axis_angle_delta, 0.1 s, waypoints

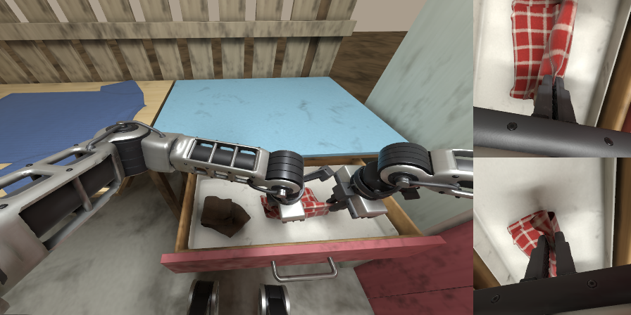R 353 -250 92, 16 8 -98, -98 -11 -17, 10. L 340 -127 93, 20 -29 -94, -98 -11 -17, 3. Base. Head 3 46. Camera 121 4 504, 69 4 -72, 5 -100 0

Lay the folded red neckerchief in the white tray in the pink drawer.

right position: -2.3 -0.3 -3.5; rotation: -0.07 1.00 0.04 1.9; gripper: 0.5
left position: -2.3 -0.2 -3.4; rotation: -0.18 0.98 0.03 2.0; gripper: 0.5
base: 0.0 0.0 0.0
